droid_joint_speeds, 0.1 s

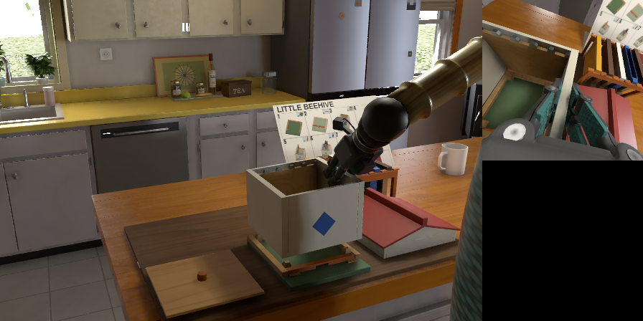R joints 120 35 59 132 54 71 106, 673 -64 191, 68 -1 -73, -1 -100 1, 14. Torso joints 770. Base. Camera -205 550 567, 88 -37 -30, -39 -92 -1

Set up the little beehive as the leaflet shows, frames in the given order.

[0.00, 0.00, 0.00, 0.00, 0.00, 0.00, 0.00, 0.94, 0.000, 0.000, 0.000, 0.00]
